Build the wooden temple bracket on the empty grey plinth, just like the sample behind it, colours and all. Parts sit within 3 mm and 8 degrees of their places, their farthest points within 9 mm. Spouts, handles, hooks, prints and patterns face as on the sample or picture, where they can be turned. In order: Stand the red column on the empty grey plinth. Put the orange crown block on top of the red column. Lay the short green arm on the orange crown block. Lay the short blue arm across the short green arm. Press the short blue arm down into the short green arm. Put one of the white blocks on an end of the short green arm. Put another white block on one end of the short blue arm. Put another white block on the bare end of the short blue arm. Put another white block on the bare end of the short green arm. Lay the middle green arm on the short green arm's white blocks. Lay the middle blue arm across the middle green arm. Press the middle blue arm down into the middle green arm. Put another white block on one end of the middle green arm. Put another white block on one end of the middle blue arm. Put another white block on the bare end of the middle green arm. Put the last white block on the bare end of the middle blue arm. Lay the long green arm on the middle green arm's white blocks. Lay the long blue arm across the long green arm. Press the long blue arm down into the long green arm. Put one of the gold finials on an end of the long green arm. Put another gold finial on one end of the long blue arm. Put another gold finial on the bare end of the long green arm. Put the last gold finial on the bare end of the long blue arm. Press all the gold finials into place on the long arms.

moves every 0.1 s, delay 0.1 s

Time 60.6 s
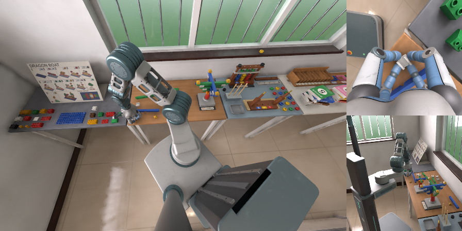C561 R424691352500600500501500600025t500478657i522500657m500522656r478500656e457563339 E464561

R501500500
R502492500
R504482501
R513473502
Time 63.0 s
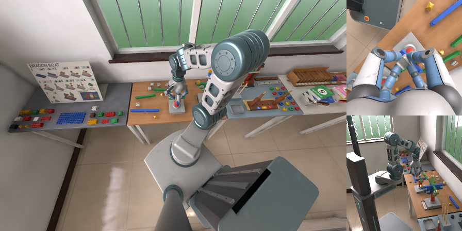C561 R505649367500600499488500599024t500479656i521500656m500522656r478500656e536543317 E464561

R500508500
R500504499
hold
hold
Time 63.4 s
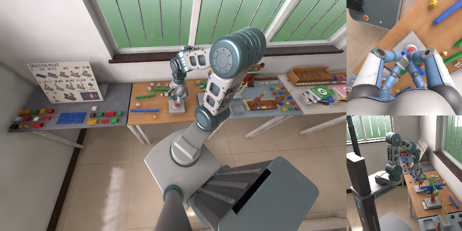C561 R505652367500600500488500599024t500479656i521500656m500522656r478500656e537543319 E464561

hold
R501504499500496500500
R501507498501493500500
R501506498501494501500
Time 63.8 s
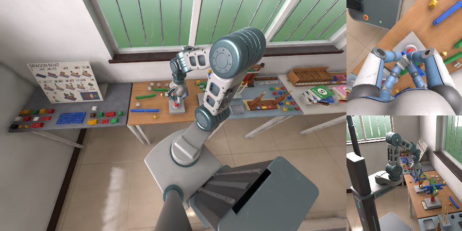C561 R506653366500600500485500599024t500479656i521500656m500522656r478500656e536543319 E464561

R500503500
R500502500500500500500
R499502500
hold
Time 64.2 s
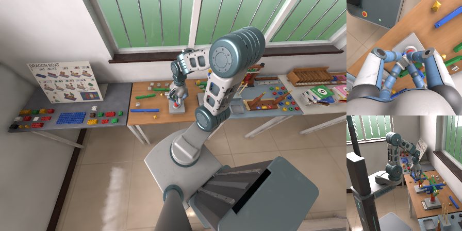C561 R506655366500600501481499598024t500479656i521500656m500522656r478500656e536543320 E464561

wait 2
Rt500503499i495500498m500495498r505500498
R500499500t500501500i501500500m500501500r499500500
R500498500t500498500i502500500m500502500r498500500
R500497501t500496500i504500500m500504500r496500500
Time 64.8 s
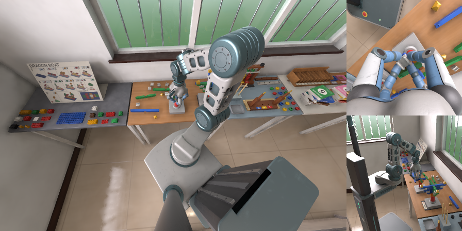C561 R506655366500600501481499598026t500478657i523500657m500523657r477500656e536543319 E464561

R500489501t500493500i506500500m500506500r494500500
R500481503t500494501i506500501
R497478511500498500500m500504501r496500501
R493482522499496500500
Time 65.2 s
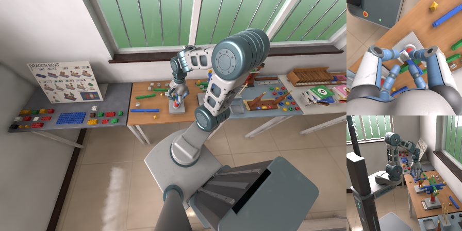C561 R505648368499600501480499598038t500471657i528500657m500529657r471500657e538543317 E464561

R488491536499492500500t500499500i502500500
R486500546500489499500m500501500e481507537
R485508550501486499500r499500500
R485514550501485500500
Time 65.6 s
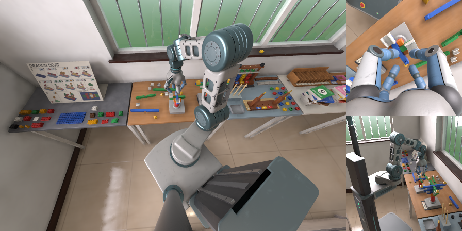C561 R500647386500600500466500594041t500470657i530500657m500530657r470500657e530546331 E464561

R484518551501483500500
R484522550501483500500
R486525547501483500500
R486528546501483500500
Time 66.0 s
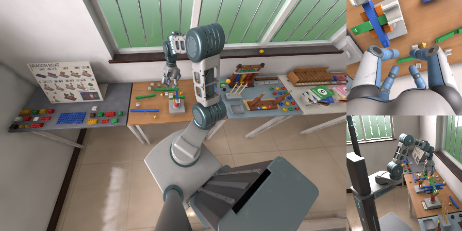C561 R494656406500600499444501583041t500470657i530500657m500530657r470500657e520554350 E464561

R487532544501483500500
R487535542501484500500
R488537539502486500500
R489538536502488500500
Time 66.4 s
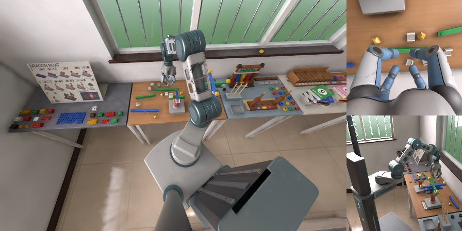C561 R488670424500600499427501568041t500470657i530500657m500530657r470500657e512567367 E464561

R491535532501492500500
R492529528501496500500
R494519521
R496510515
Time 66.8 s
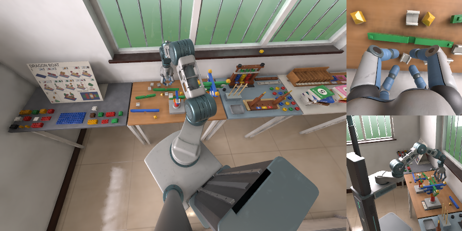C561 R485682436500600499421501562041t500470657i530500657m500530657r470500657e507580377 E464561

R498506508
R499506503
R500505500
hold
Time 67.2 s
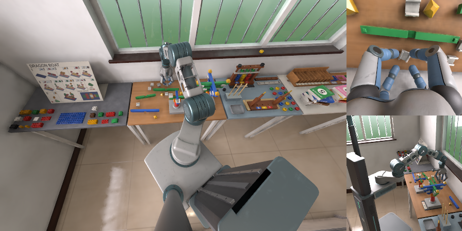C561 R485684438500600500422500562041t500470657i530500657m500530657r470500657e506583379 E464561

hold
hold
R500506500500499500500e502505499
R499512500e501510501
R499514500500499501500
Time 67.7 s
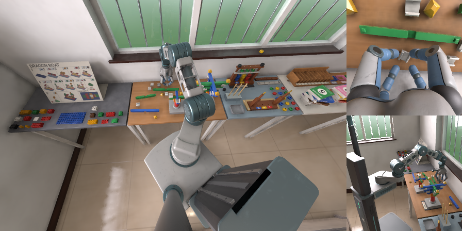C561 R485686438500600500421500562041t500470657i530500657m500530657r470500657e506585379 E464561

R499513500
R501510500
R500507500
R499504500
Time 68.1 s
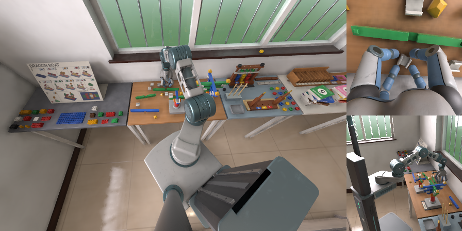C561 R485691438499600500421500561041t500470657i530500657m500530657r470500657e506588380 E464561

hold
hold
Rt500504500i496500500m500496500r505500500
hold
Rt500505500i496500500m500496500
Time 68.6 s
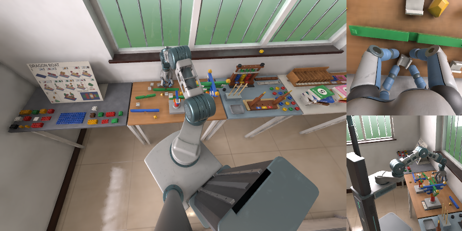C561 R484691438500600500421500561038t500471657i529500657m500529657r471500657e506588381 E464561

Rt500505500i495500500m500496500r505500500
Rm500496500
Rt500501500i499500500m500499500r501500500
Rt500503499i495500498m500495498r505500498
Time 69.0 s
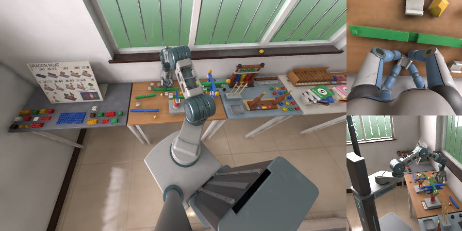C561 R484691438500600500421500561029t500476657i524500657m500524657r476500657e506588381 E464561

Rt500506497i491500496m500491496r509500496
Rt500508497i488500495m500488495r512500495
hold
R500495499t500506498i490500496
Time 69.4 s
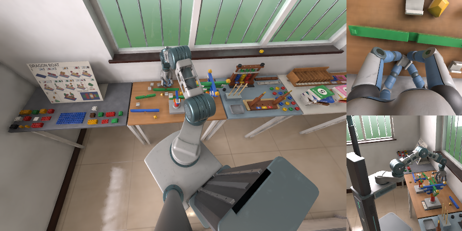C561 R484692438500600500421500561024t500478656i522500656m500522656r479500656e506588381 E464561

R500484499m500491496
R502472496500498500500
R505462489500494500500
R510458480500489500500
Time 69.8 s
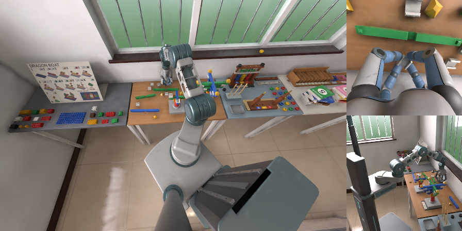C561 R485685437499600500420499560024t500478657i522500656m500522656r479500656e506583379 E464561

R512458472500486500500
R514461466499484500500
R515464462499482499500
R517467459499481499500
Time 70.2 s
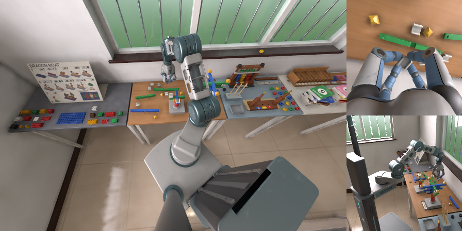C561 R490666424499600501409499541024t500478657i522500656m500522656r479500656e515564363 E464561

R518470457499481500500
R518473456499482500500e525477460
R518476455499484500500
R518481456499487500500
